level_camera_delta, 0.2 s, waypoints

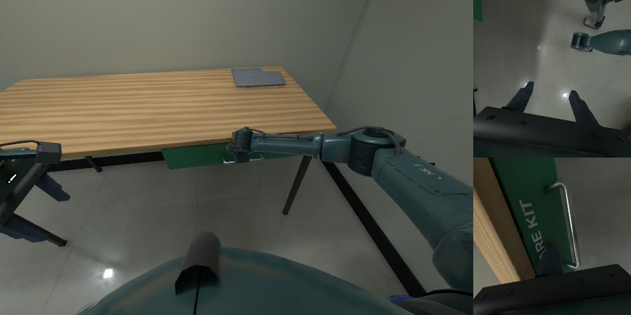R 4 500 525, -9 77 63, 11 63 -77, 0. L -348 313 157, 0 100 1, 15 1 -99, 70. Base. Head -9 46. Camera 1238, 0 72 70, 100 0 0

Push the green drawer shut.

R498499510501500500501 L500501501500500500500 B500500500 E500499
